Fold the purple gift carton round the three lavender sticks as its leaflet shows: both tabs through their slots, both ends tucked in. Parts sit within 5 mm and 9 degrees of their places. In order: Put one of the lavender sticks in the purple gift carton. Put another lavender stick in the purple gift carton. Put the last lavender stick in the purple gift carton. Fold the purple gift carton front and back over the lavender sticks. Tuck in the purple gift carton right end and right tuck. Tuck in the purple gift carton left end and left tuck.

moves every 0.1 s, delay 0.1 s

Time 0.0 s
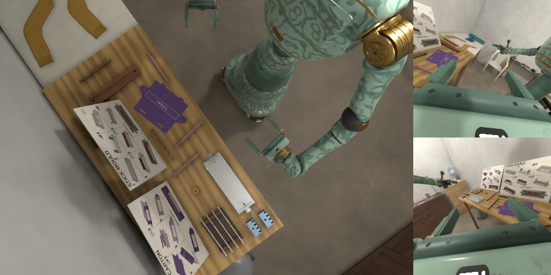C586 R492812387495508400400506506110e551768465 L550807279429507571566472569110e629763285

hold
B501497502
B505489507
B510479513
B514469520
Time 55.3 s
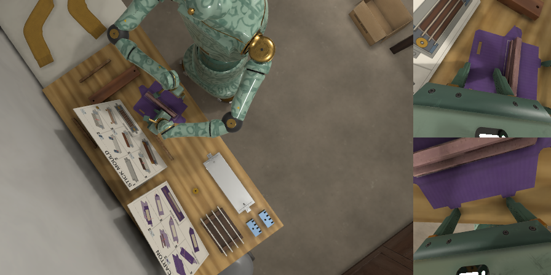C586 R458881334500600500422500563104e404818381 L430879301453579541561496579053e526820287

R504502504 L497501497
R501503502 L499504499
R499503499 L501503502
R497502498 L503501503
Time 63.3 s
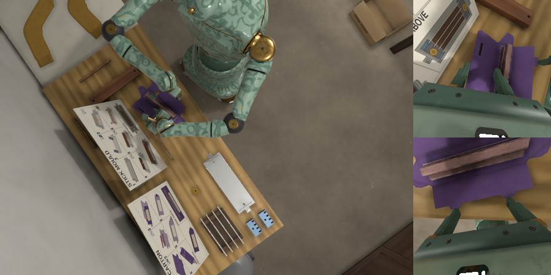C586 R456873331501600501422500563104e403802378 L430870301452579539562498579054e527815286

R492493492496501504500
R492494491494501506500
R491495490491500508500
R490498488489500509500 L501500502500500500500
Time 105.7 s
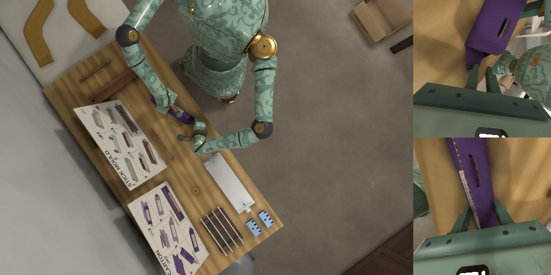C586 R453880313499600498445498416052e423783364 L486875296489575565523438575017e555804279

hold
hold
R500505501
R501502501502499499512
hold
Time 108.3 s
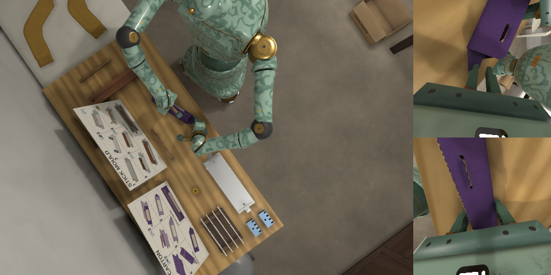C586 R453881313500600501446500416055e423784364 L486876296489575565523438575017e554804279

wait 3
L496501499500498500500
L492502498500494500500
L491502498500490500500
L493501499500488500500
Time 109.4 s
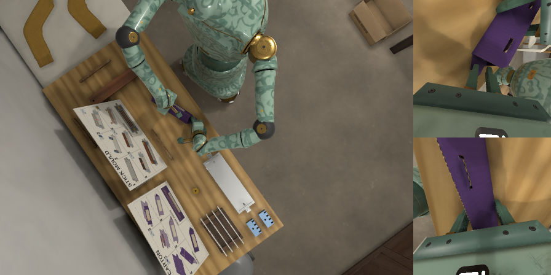C586 R453881313500600500446500416055e423785364 L482877295478575562509438578017e557805279

L498498501
L499497502
L501496504
L503494507
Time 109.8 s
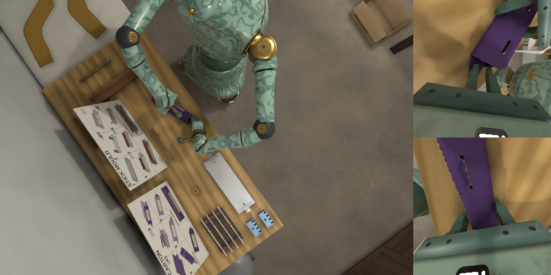C586 R453881313500600500446500416055e423785364 L481876296477575562508438578017e557805279

L501494506
L498495504
L496497503
L496498503
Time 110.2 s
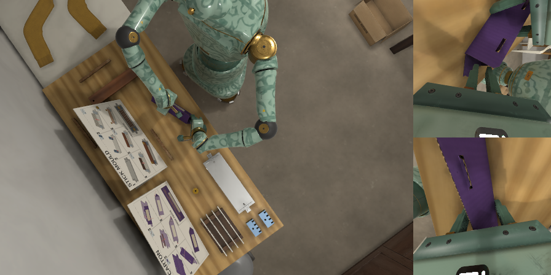C586 R453881313500600500446500416055e423785364 L482874298477575562508438578017e558804279

hold
hold
L503500498
L506499495
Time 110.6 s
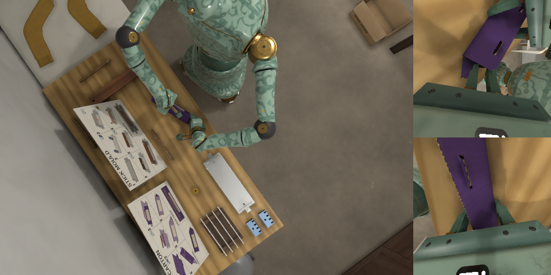C586 R453881313500600500446500416055e423785364 L480873299477575562508438578017e558804279

L508499494
L508499494
hold
hold
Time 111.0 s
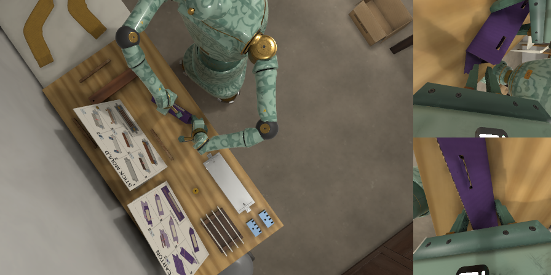C586 R453881313500600500446500416055e423785364 L483873297477575562508438578017e560804279

L500500500
hold
L501498499
L506493496
L511487493499501501500e512489501
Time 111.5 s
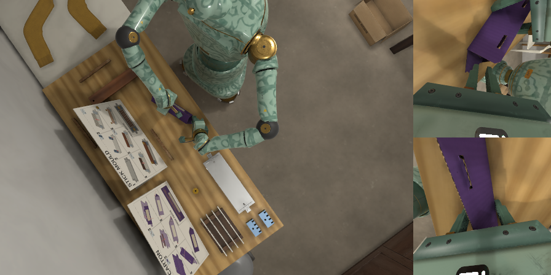C586 R453881313500600500446500416055e423785364 L484873296477575562508438578017e560803279

L512487494495505505500
L510490496492509508500
L506496498490511510500
L503499499490511511500
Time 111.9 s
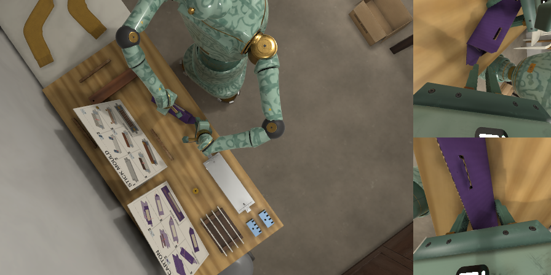C586 R453881313500600500446500416055e423784364 L488868294476577559517444581017e566800280

L501500501490511511500
L501500501489511510500
L500500501489511510500
L500500501490511511500
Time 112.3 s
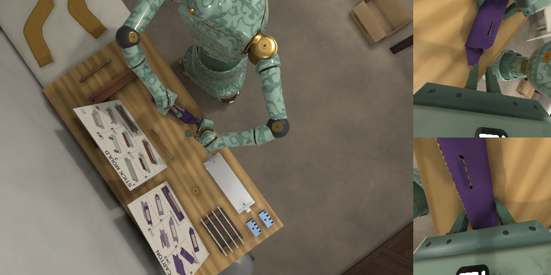C586 R453881313500600500446500416055e423784364 L489868294473582550538461584017e570799280

L501501501490511511500
L501501501489511511500
L501500501489511510500
L501500501489511510500
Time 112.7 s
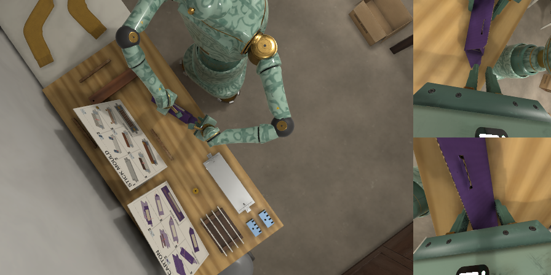C586 R453881313500600500446500416055e423784364 L489869294467585542556482581017e575799282

L500500501490511511500
L500500502490511511500
L500499502489511511500
L501499501489511511500
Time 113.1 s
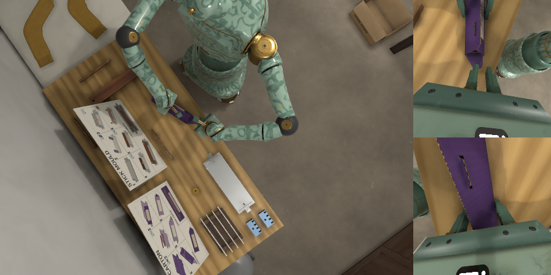C586 R453881313500600500446500416055e423784364 L489869295460585535570504571017e579800283

R499500500498501499500 L501500501490511510500e509498503
R499498500497501497500 L500500502490511510500
R500495500497500495500 L500499502490511511500
R500494500497499495500 L501499502490511511500
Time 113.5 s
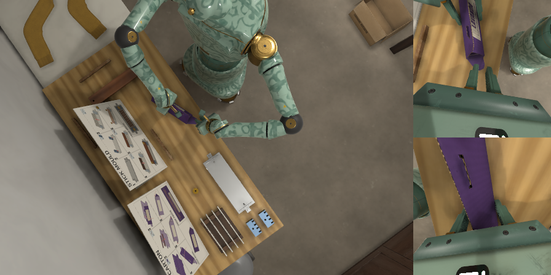C586 R453881313502600499445500416055e421784365 L490869295453583528578525557017e584799284

R500494501496500495500 L501499502490510510500
R500494501497500496500 L500499502491508508500
R500496500498500497500 L500499502495505505500
R500498500
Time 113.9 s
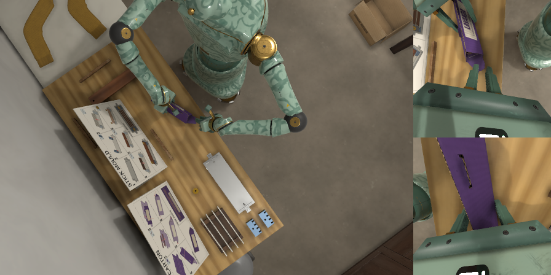C586 R453879313509599494446500416055e416784368 L490869296445580524580544540017e588801286

hold
L500500500
L500501500499500500500
L497506502497501503500
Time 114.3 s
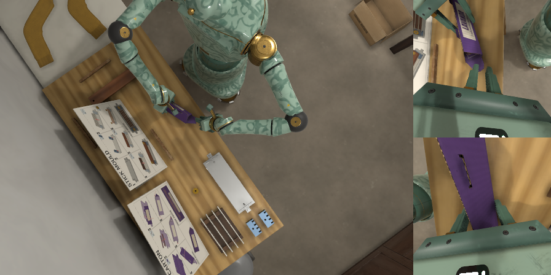C586 R453879313510599493446500416055e416784369 L490869296444579524580545539017e588801287

L494511505496502506500
L494512505497501506500
L496511503498501503500
L496508501
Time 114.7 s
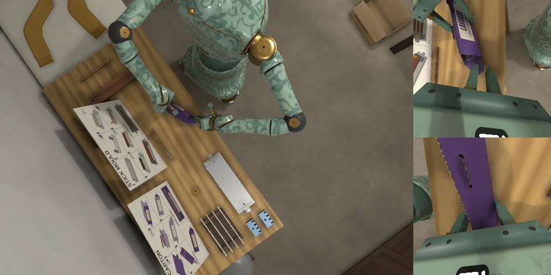C586 R453879313510599493445500416055e416784369 L488872297440577521578552535017e588803287

L494504498499500501500
L493502496
L493501496501500499500
L495500498504500493500
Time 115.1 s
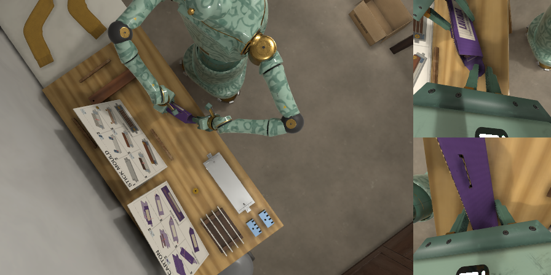C586 R453879313510599493445500416055e416784369 L485875296438576521577553534017e585804285

L497499499508499487500
L498498499510499485500
L498497499511499485500
L498497500511499484500
